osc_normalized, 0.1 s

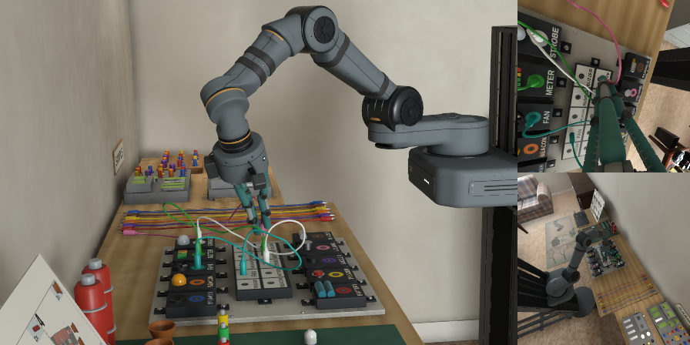R 519 149 82, -21 -35 -91, -46 -79 41, 15. Camera 596 1640 515, -5 -98 -21, -100 6 -3

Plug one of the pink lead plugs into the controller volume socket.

[0.005, -0.003, -0.015, -0.018, 0.003, -0.002, 1.00]
